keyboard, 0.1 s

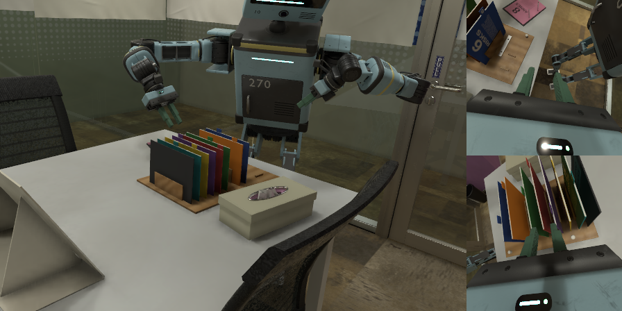R -174 382 1343, 56 73 -38, -70 19 -68, 26. L 281 313 1469, -59 71 38, 54 1 84, 39. Base. Camera 576, 2 34 94, 100 -7 0

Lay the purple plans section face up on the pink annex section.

R> d6 r2 s12 k1 q1 j2
